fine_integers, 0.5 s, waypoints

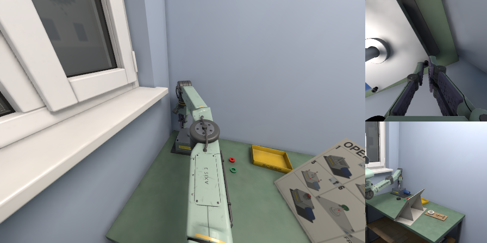R 892 227 101, 1 2 -100, 40 91 2, 9. Base. Camera 242 27 535, 82 26 -51, 30 -95 0
89236,22704,10058,6492,30699,363,888,0,0,0

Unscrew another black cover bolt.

89157,23111,10076,-5829,30756,295,1605,-11,-9,-2
